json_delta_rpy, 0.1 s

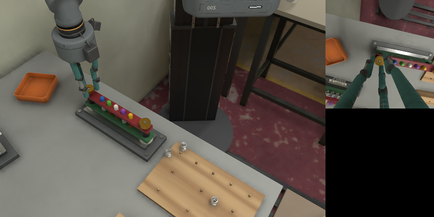R 337 -391 111, 0 0 -100, -29 96 0, 30. Base. Camera 940 -192 737, -64 2 -77, 3 100 0

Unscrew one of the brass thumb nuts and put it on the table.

{"arm": {"position": {"x": 0.1, "y": 1.0, "z": 1.2}, "rotation": {"roll": 0.1, "pitch": 0.0, "yaw": 12.5}, "grip": 0.16}}
